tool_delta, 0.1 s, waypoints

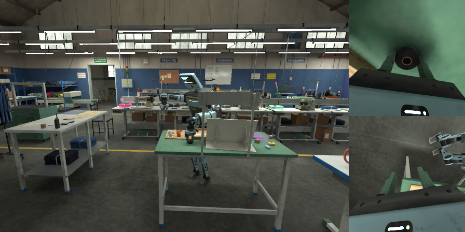R -132 445 2246, 0 100 0, 94 0 35, 56. L 160 613 1642, 0 100 0, -79 0 -62, 55. Base. Camera 627, 0 21 98, 100 -1 0

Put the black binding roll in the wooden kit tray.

R499500500500500500500 L492495432500500501498 B500500500
